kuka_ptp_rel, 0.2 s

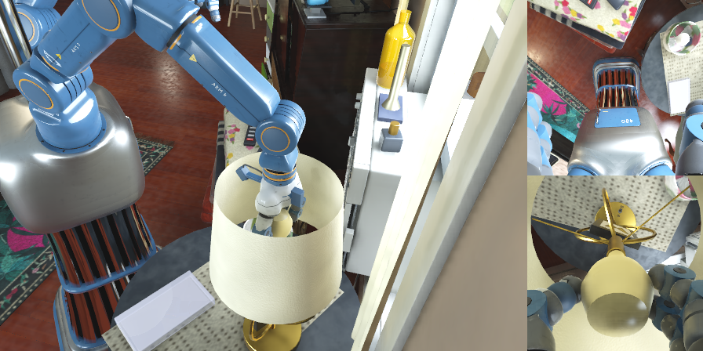R joints 51 29 -4 86 -13 48 -72, 319 -604 437, 1 0 -100, 90 43 0, 50, tips 0 -37 115, 16 36 117, -15 36 117. L joints -36 30 -6 85 -15 77 125, 448 -5 668, 0 0 -100, 0 -100 0, 115, tips 0 72 116, 15 -71 117, -15 -71 117. Torso joints 273. Camera 21 -1048 1001, 39 66 -64, 86 -51 1

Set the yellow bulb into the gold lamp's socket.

R: PTP_REL {A1 -3.89, A2 0.36, A3 -5.46, A4 -0.13, A5 3.78, A6 0.09, A7 21.75}
R: GRIP(35.5)
